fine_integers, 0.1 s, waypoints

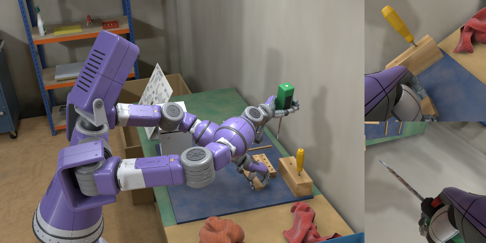R 767 -7 1282, 99 -10 -6, 10 99 -4, 0, tips 16 45 120, 23 53 121, 5 48 122, -11 45 115. L 681 99 868, 6 2 -100, -100 -2 -6, 33, tips 16 -21 124, 18 -69 125, 4 -68 125, -12 -68 121. Base. Camera 141 -1236 1999, 15 86 -49, 98 -20 -6
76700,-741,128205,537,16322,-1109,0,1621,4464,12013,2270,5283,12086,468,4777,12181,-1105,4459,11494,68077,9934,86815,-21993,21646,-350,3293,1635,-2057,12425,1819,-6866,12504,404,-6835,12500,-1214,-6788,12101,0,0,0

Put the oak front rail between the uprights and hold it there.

76615,-720,128275,545,16229,-1095,0,1977,7415,10301,2066,4255,11641,556,3654,11619,-1136,4270,11416,66884,8582,86833,-21952,21605,-202,1859,2114,-7181,9883,2000,-3784,11227,481,-5159,11841,-1204,-6273,11943,19,-5,1
